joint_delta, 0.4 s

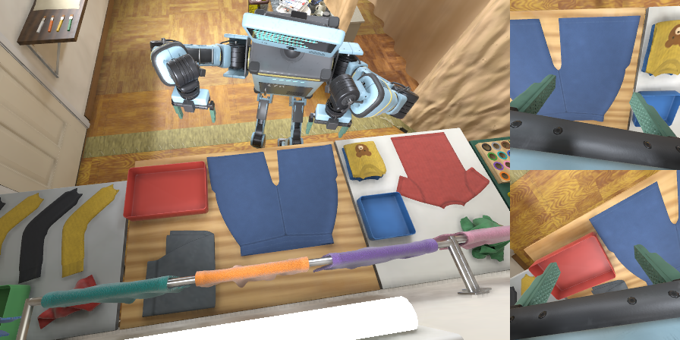R joints 157 49 -91 87 -67 116 -137, 494 -320 1125, 0 0 -100, 0 100 0, 110. L joints 143 31 -73 94 111 -115 70, 476 148 1096, 0 0 -100, 0 100 0, 110. Torso joints 321. Base. Camera 1021 -58 1835, -43 -4 -90, -12 99 2

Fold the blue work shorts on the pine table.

R501502501502501501501500 L501499501502501500503500 B591533374
